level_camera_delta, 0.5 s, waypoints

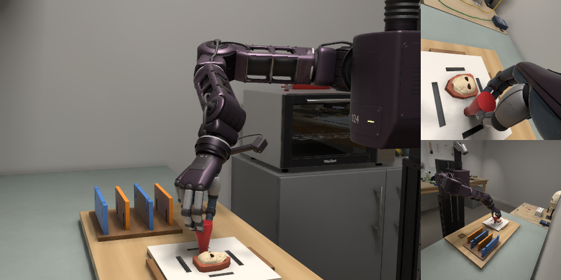R -12 262 829, 0 100 -3, -51 -3 -86, 24, tips 13 21 104, 20 59 105, 5 58 105, -8 36 47, -18 35 42. Base. Camera 356, 0 14 99, 100 0 0

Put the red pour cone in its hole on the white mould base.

R500507499500500500485t501508498i499495499m500496499r500499500l500500500 B500500500
